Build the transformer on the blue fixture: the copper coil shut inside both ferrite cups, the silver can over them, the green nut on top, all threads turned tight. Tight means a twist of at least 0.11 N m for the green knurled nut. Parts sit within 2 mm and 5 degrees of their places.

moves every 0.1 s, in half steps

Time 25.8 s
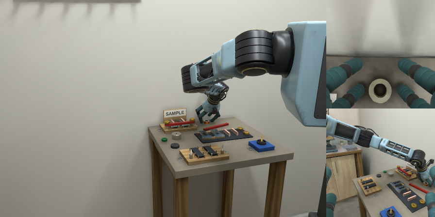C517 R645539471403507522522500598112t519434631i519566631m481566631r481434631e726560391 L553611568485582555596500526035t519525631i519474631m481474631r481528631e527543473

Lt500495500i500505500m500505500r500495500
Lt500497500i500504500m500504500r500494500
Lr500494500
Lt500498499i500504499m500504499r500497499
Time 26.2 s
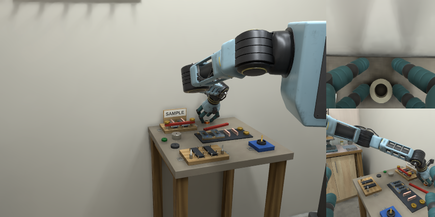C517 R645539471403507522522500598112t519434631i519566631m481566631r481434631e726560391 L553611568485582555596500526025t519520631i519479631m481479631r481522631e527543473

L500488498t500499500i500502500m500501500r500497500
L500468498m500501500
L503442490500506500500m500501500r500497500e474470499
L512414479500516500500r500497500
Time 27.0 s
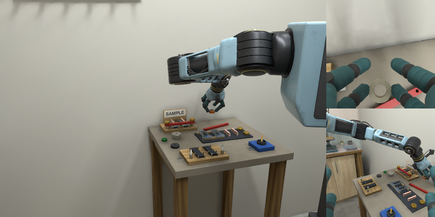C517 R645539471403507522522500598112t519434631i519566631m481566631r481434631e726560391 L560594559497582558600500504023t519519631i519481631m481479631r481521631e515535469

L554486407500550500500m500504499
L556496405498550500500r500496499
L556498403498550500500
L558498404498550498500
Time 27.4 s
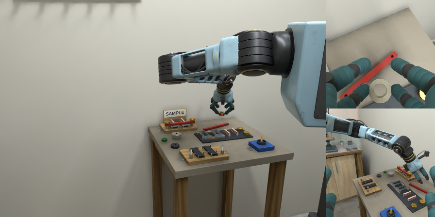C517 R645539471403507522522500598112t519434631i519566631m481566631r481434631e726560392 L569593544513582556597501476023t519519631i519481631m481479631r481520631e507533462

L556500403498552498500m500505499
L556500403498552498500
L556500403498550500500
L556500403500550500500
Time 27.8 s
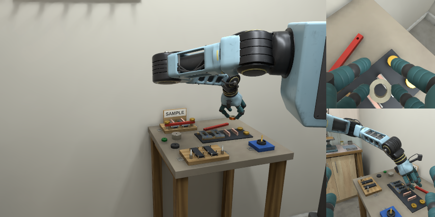C517 R645539471403507522522500598112t519434631i519566631m481566631r481434631e726560392 L579593528528582550587501450023t519519631i519481631m481479631r481520631e503532457

L559500402500550500500m500505499r500495499
L557500401498552500500r500495499
L557498401498552498500m500506498r500495498
L556500403498552498500
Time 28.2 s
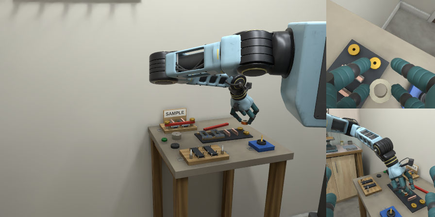C517 R645539471403507522522500598112t519434631i519566631m481566631r481434631e726560392 L588593512541582540569501428023t519519631i519481631m481480631r481520631e500531454

L557502401500546498500
L557506401500538500500r500494498
L549512413500528500500e507508507
L537520435
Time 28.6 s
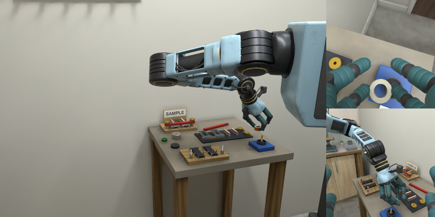C517 R645539471403507522522500598112t519434631i519566631m481566631r481434631e726560392 L597594497548582531553501415023t519519631i519481631m481480631r481521631e500532454

L522520460
hold
hold
Lm500506499r500493499
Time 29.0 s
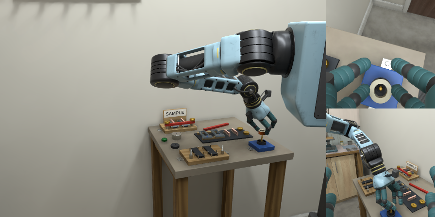C517 R645539471403507522522500598112t519434631i519566631m481566631r481434631e726560392 L599597494549582530551500414023t519519631i519481631m481480631r481520631e501534455

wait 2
L500504498m500507498r500493498
L502508500
L500512500
L500516498m500508498
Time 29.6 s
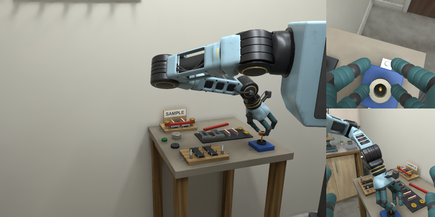C517 R645539471403507522522500598112t519434631i519566631m481566631r481434631e726560392 L599598494549582530551500414023t519519631i519481631m481479632r481520631e501534455

L500522498
L500526496m500508498
L500528498m500508497
L498530498
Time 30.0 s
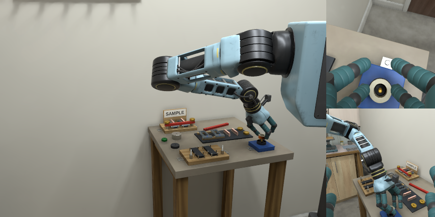C517 R645539471403507522522500597112t519434631i519566631m481566631r481434631e726560392 L599602494549582530551500414023t519519631i519481631m481480631r481520631e502536455

L498524498
L498518498m500508497r500493497
hold
L500504498
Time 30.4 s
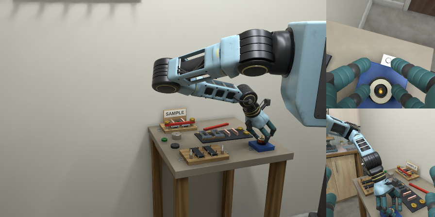C517 R645539471403507522522500598112t519434631i519566631m481566631r481434631e726560392 L599605494549582530551500414023t519519631i519481631m481480631r481521631e503537455

Lr500492498
Lm500508498r500492498
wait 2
L500498498t500512500i500488500m500496499r500504499
Lt500514500i500486500m500491499r500508499
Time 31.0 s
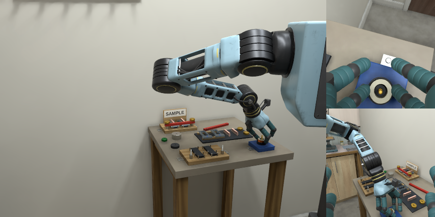C517 R645539471403507522522500598112t519434631i519566631m481566631r481434631e726560392 L599605494549582530551500414027t519522632i519479631m481480631r481521631e503537455

L500496498m500489499r500510499
L500492498m500490500r500509500
L498476498m500494501r500506501
L492458499
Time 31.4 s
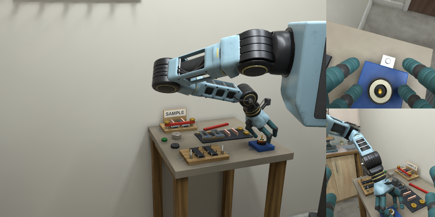C517 R645539471403507522522500598112t519434631i519566631m481566631r481434631e726560392 L599604494549582530551500414050t519533631i519467631m481469630r481531630e503537455

L471442505498494500500r500502501
L447436511498484500500
L418450518498472502500
L397468523498462502500
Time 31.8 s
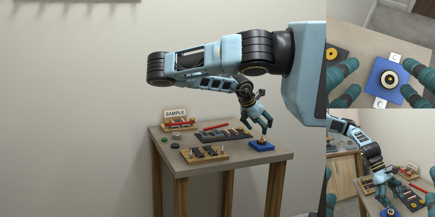C517 R645539471403507522522500598112t519434631i519566631m481566631r481434631e726560392 L592595496547582532557500418050t519533631i519467631m481467631r481533631e497531450

L385484526496456502500
L380494528496454502500
L378498528496452502500
L379498526496452504500
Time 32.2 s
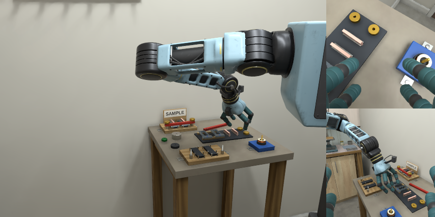C517 R645539471403507522522500598112t519434631i519566631m481566631r481434631e726560392 L573593501537583541576498435050t519533631i519467631m481467631r481533631e491523438

L379498520496452504500
L380498516498452504500
L380500510498452504500
L381500504498452504500e490472445
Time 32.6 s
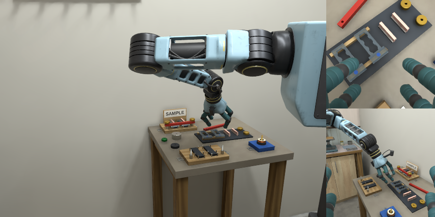C517 R645539471403507522522500598112t519434631i519566631m481566631r481434631e726560392 L552593504524585548591498458050t519533631i519467631m481467631r481533631e488517428

L381500500496452504500e493476447
L382498494496452502500
L384500490496452502500
L385502488496452502500
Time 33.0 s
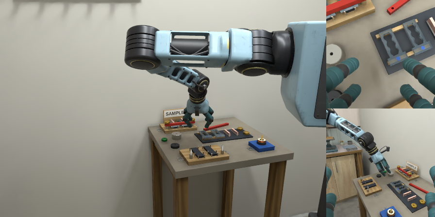C517 R644539471403507522522500598112t519434631i519566631m481566631r481434631e726560392 L532593504510586550599498484050t519533631i519467631m481467631r481533631e488513419

L389514488496452504500
L395530487496452504500
L413554487498460504500
L435572489498470502500
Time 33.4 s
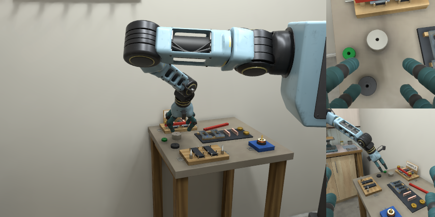C517 R645539471403507522522500598112t519434631i519566631m481566631r481434631e726560392 L514598502495587549599499511050t519533631i519467631m481467631r481533631e488511416

L463570492
L483558494500492502500
L494534495
hold
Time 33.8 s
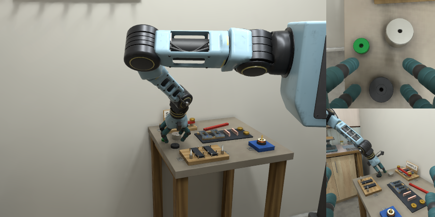C517 R644539471403507522522500597112t519434631i519566631m481566631r481434631e726560392 L509608501491588548598500518050t519533631i519467631m481467631r481533631e488514420

hold
hold
L502500498
hold
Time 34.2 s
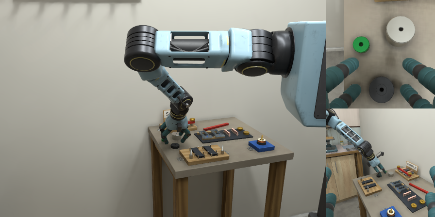C517 R644539471403507522522500598112t519434631i519566631m481566631r481434631e726560392 L510609501491587548598500518050t519533631i519467631m481467631r481533631e488514420

L502504498
L502512496
L502518496
L502520496
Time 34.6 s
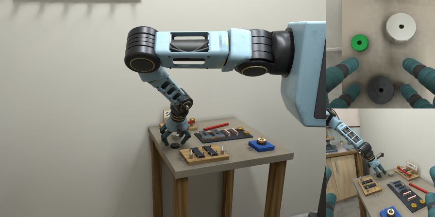C517 R644539471403507522522500597112t519434631i519566631m481566631r481434631e726560392 L510611501491587548598500518050t519533631i519467631m481467631r481533631e488515421

L502514498
L502508498
hold
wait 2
Lt500495500i500505500m500506500r500495500
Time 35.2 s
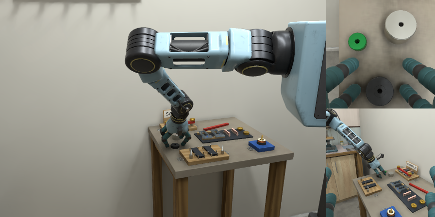C517 R645539471403507522522500598112t519434631i519566631m481566631r481434631e726560392 L510612501491587548598500518050t519533631i519467631m481467631r481532631e488515422

Lm500510500
Lt500495500i500505500m500505500
Lt500494500i500506500m500505500r500495500
Lt500495500i500506500m500505500r500495500
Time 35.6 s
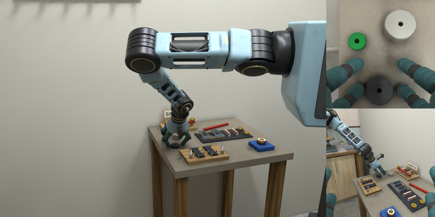C517 R645539470403507522522500597112t519434631i519566631m481566631r481434631e726560392 L510612501491587548598500518037t519526631i519473631m481472631r481530631e488515422

Lr500495500
Lm500505500r500495500
Lr500495500
L498492498t500496499i500506499m500506499r500495499
L498474498t500499500i500500499m500503500r500496500
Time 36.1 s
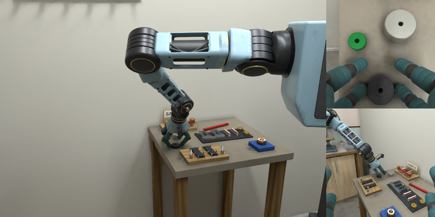C517 R645539471403507522522500598112t519434631i519566631m481566631r481434631e726560392 L510612501491587548598500518029t519523631i519478631m481475631r481526631e488515422

L506444501500506500500i500499500m500502500r500496500
L524412504500516500500m500502500e500476460
L548404505500526500500t500501500
L576416506500536500500m500503499r500496499
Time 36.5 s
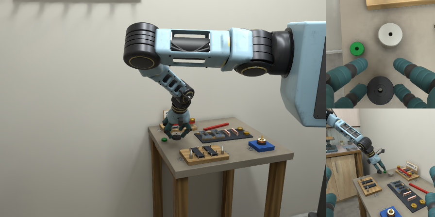C517 R644539471403507522522500598112t519434631i519566631m481566631r481434631e726560392 L513601502494588548599500512029t519523631i519477631m481475632r481524632e488512417

L600442506500544500500m500504499
L616468506500548500500
L624486505500550498500
L625496501500550498500m500505499r500496499
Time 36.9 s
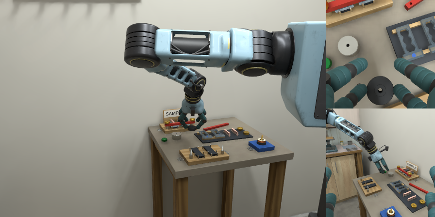C517 R644539471403507522522500597112t519434631i519566631m481566631r481434631e726560392 L531593503506588548599501486030t519523631i519477631m481475631r481524631e488513420

L627498497500550498500
L627498493500550498500
L630498487500550500500m500506499
L630498483500548500500r500495499
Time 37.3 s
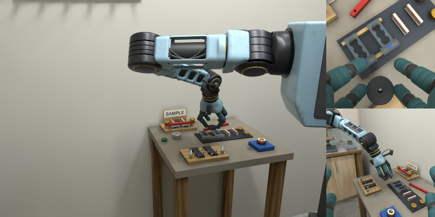C517 R644539471403507522522500597112t519434631i519566631m481566631r481434631e726560392 L552593502520588544591500459030t519523631i519477631m481475631r481524631e489518430

L631498479500548500500
L631498475500548498500
L630500471500550498500m500506498e536544578
L630500471500550498500e540540581
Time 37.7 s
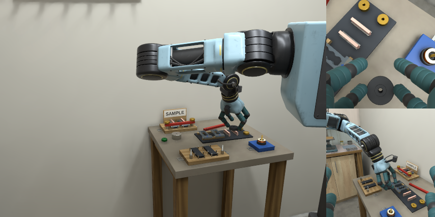C517 R645539471403507522522500597112t519434631i519566631m481566631r481434631e726560392 L574593499531588537576500435030t519523631i519477631m481476631r481524631e493526442

L625502473500544498500r500494499
L621504476500536498500m500506499
L601512480500524498500
L572518487m500507498
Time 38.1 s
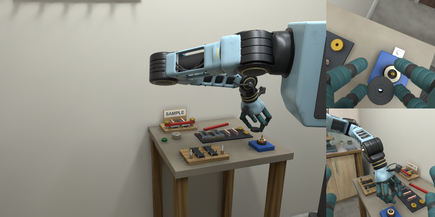C517 R645539471403507522522500597112t519434631i519566631m481566631r481434631e726560392 L594594495539588529560500420030t519523631i519477631m481476631r481524631e502533455

L541520492502506500500m500507498r500493498
hold
L506506497
hold
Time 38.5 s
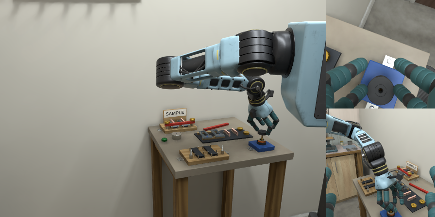C517 R645539471403507522522500597112t519434631i519566631m481566631r481434631e726560392 L600597494539588528558500419030t519523631i519477631m481476631r481524631e505536459

Lm500507498r500493498
hold
Lm500508498
L498502498r500492498
L498504498
L498510498
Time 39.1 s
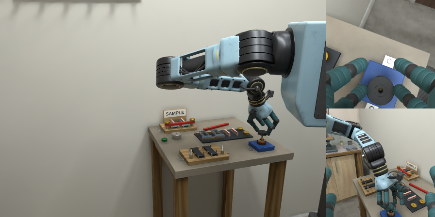C517 R645539471403507522522500598112t519434631i519566631m481566631r481434631e726560392 L600598494539587529558500419030t519523631i519477631m481476631r481524631e505536459

L498516498
L498520498
L498522498
L498522498
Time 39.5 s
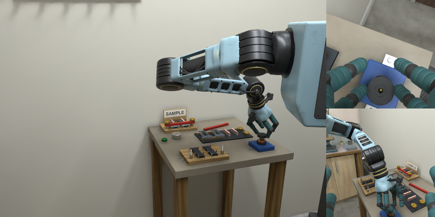C517 R645539471403507522522500597112t519434631i519566631m481566631r481434631e726560392 L599601494539587528558500419030t519523631i519477631m481476631r481524631e505537459

L500522498m500509499r500491498
L500520498
L500516498m500509498
hold
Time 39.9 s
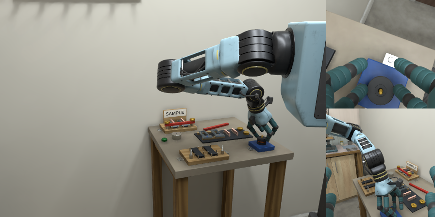C517 R645539471403507522522500598112t519434631i519566631m481566631r481434631e726560392 L600604494539587529558500419030t519523631i519477631m481476632r481524631e506539459

L498504498
hold
Lm500509497
Lr500490497
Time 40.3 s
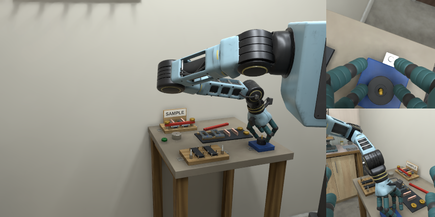C517 R645539471403507522522500598112t519434631i519566631m481566631r481434631e726560392 L599605494539587529558500419030t519523631i519477631m481476631r481524631e506539459

hold
L500498498t500512500i500488500m500497499r500503499
L500496498t500513500i500487500m500493499r500507499
Lm500491499r500508499
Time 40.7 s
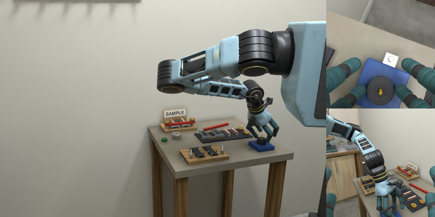C517 R645539471403507522522500598112t519434631i519566631m481566631r481434631e726560392 L599604494539587529558500419050t519534631i519468631m481472631r481528630e506539459

L498494498m500491500r500509500
L498486498
L498468498m500496501r500505501
L483454504500498500500
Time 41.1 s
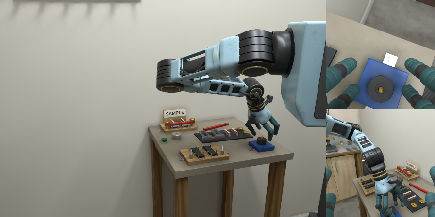C517 R645539471403507522522500598112t519434631i519566631m481566631r481434631e726560392 L599601494539587529558501419055t519536631i519464631m481465631r481535631e506538459

L461444512500492498500
L431448523500484498500
L402464530500474498500
L386478536502466500500
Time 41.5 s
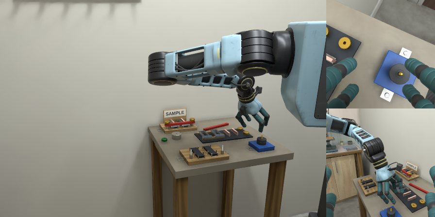C517 R645539471403507522522500598112t519434631i519566631m481566631r481434631e726560392 L587594498537587532566500425056t519536631i519464631m481464631r481536631e499532453

L375490539502462500500
L373496541502462500500
L373498541502460500500
L373500541502460500500
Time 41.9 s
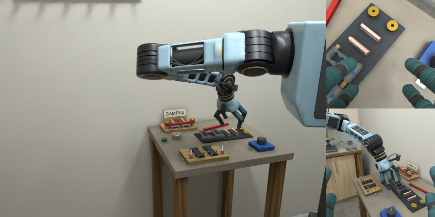C517 R645539471403507522522500598112t519434631i519566631m481566631r481434631e726560392 L567593506529587541581500441056t519536631i519464631m481464631r481536631e492525441

L373498541504460500500
L371498541504460500500
L371498539504460500500
L371498539502460500500
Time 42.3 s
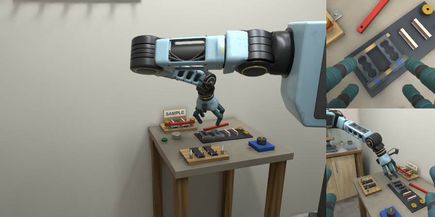C517 R645539471403507522522500598112t519434631i519566631m481566631r481434631e726560392 L545593513520586547592501461056t519536631i519464631m481464631r481536631e489519432

L371498539502460498500
L373502539502460498500
L375512539502460500500
L388528535502466500500
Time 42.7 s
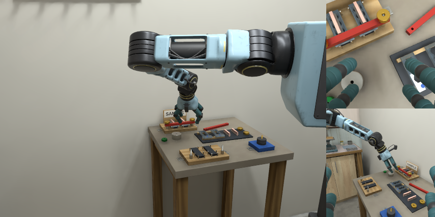C517 R644539471403507522522500597112t519434631i519566631m481566631r481434631e726560392 L524594520510585551598499483056t519536631i519464631m481464631r481536631e488516428

L409550527502474500500
L438560518502484502500
L467558509502490502500
L488542503502496502500
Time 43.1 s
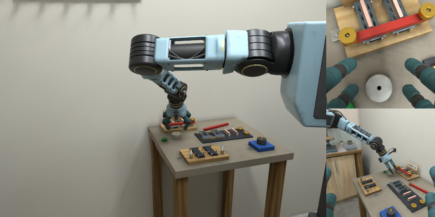C517 R644539471403507522522500597112t519434631i519566631m481566631r481434631e726560392 L514604523504585552600500492056t519536631i519464631m481464631r481536631e489519431

hold
L500508496
hold
hold
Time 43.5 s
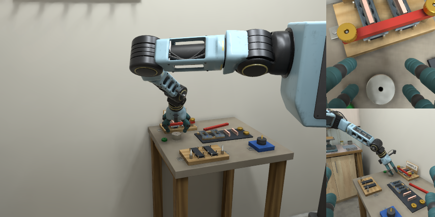C517 R644539471403507522522500598112t519434631i519566631m481566631r481434631e726560392 L513606523504585553600500492056t519536631i519464631m481464631r481536631e489520432

L502500498
hold
L502506498
L502512498
L500518498
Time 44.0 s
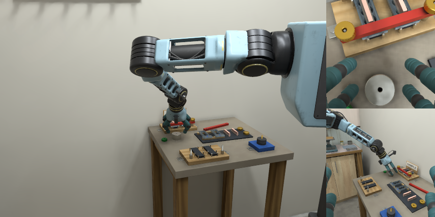C517 R644539471403507522522500597112t519434631i519566631m481566631r481434631e726560392 L514607523504585553600500492056t519536631i519464631m481464631r481536631e489520432

L500520498
L500518498
L500514498
hold
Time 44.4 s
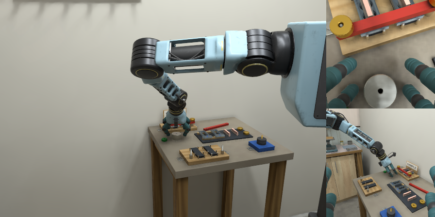C517 R644539471403507522522500597112t519434631i519566631m481566631r481434631e726560392 L513610523504585553600500492056t519536631i519464631m481464631r481536631e490521433

hold
L500500498
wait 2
Lt500495500i500505500m500505500r500490500
hold
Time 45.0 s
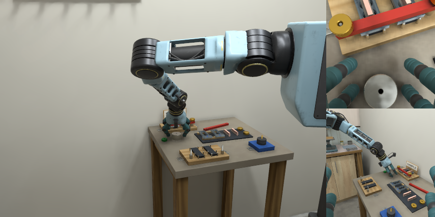C517 R644539471403507522522500598112t519434631i519566631m481566631r481434631e726560392 L513610523504585553600500492051t519534631i519466631m481466631r481532631e490522433

L502498498t500495500i500505500m500505500r500495500
Lt500495500i500505500m500505500r500496500
Lt500495500i500505500m500505500
Lt500497499i500505499m500505499r500494499
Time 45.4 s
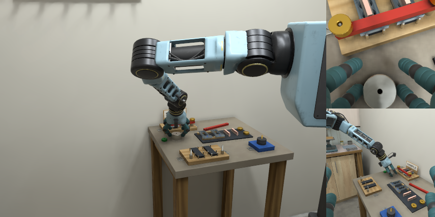C517 R644539471403507522522500598112t519434631i519566631m481566631r481434631e726560392 L514610523504585553600500492040t519528631i519472631m481471631r481527631e490522434

Lt500490497i500516496m500516496r500483495
Lt500484495i500524492m500526491r500474491
L500486498t500488497i500519494m500523493r500477492
L502466498t500507502i500490503m500502500r500501500
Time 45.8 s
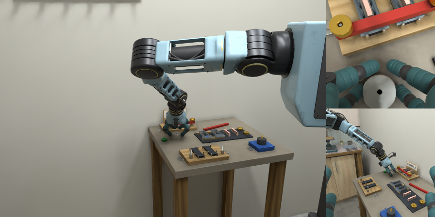C517 R644539471403507522522500598112t519434631i519566631m481566631r481434631e726560392 L513610523504585553600500492006t519514627i519492625m481473631r481525631e490522433

L513440495500506500500t500512504
L531414487500514500500r500501500
L559412478500526500500m500503500
L592428467500536500500r500499500
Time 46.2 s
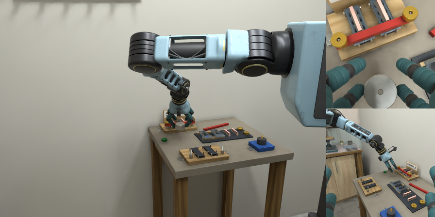C517 R644539471403507522522500598112t519434631i519566631m481566631r481434631e726560392 L519597521508585552599500484035t519526631i519475631m481472631r481528631e489517429

L617456460500542500500m500503500
L631478455500546500500m500504500r500498500
L638492454500548498500r500497500
L640498452498548498500m500503499
